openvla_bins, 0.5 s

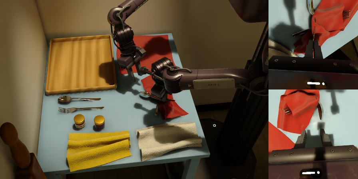R 10 -60 1336, 25 78 57, -63 58 -52, 38. L 125 34 1265, 11 53 84, 57 -73 38, 3. Base. Camera 1039, 0 -66 -75

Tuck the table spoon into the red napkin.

117 123 116 136 110 122 116 120 143 148 156 132 106 13 128 128 128
